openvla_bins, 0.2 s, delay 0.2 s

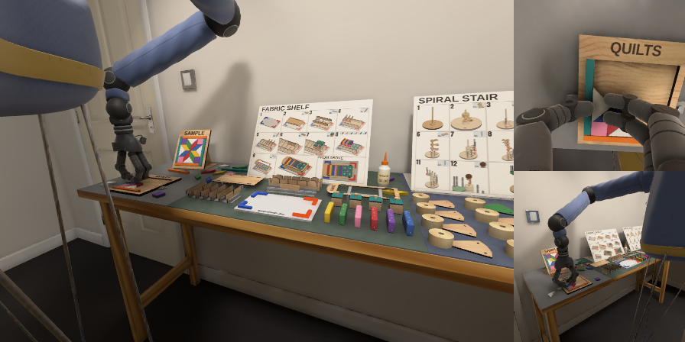R -464 36 871, 6 96 27, 90 6 -42, 13, tips 0 -19 159, 15 16 160, -15 17 160. Camera 254, -5 -96 -26

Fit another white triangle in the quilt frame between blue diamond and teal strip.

128 128 128 128 128 128 15 128 127 129 128 130 128 128 129 128
